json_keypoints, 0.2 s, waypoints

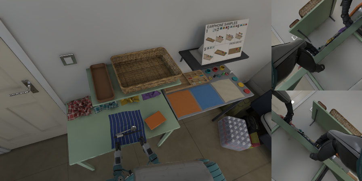R 396 -82 -7, 78 14 -61, 60 11 79, 30, tips 15 25 125, 21 70 125, 4 70 125. L 406 96 -15, 74 -13 -67, -66 11 -75, 50, tips 16 -17 124, 21 -82 125, 4 -83 125. Base. Camera 156 110 1095, 53 -23 -81, -32 -95 6
{"right": {"points": [303.0, -99.0, 66.8, 381.1, -85.0, -26.6, 411.3, -79.4, 12.9], "thumb": [15.3, 24.6, 124.7], "index": [20.9, 69.7, 125.3], "middle": [3.8, 69.6, 124.9]}, "left": {"points": [318.2, 111.9, 64.7, 383.5, 100.2, -41.3, 429.5, 92.6, 11.1], "thumb": [15.7, -17.3, 124.2], "index": [21.4, -82.4, 125.4], "middle": [4.0, -82.6, 125.2]}, "base": [0.0, 0.0, 0.000]}

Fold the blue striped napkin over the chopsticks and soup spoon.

{"right": {"points": [302.6, -99.0, 64.1, 380.6, -85.0, -29.5, 410.7, -79.4, 9.8], "thumb": [15.5, 24.4, 124.7], "index": [20.8, 68.6, 125.4], "middle": [4.2, 69.2, 124.9]}, "left": {"points": [309.2, 111.2, 62.3, 379.4, 99.2, -38.8, 418.4, 92.6, 7.1], "thumb": [15.7, -21.0, 124.1], "index": [21.3, -76.1, 125.4], "middle": [4.0, -78.7, 125.1]}}
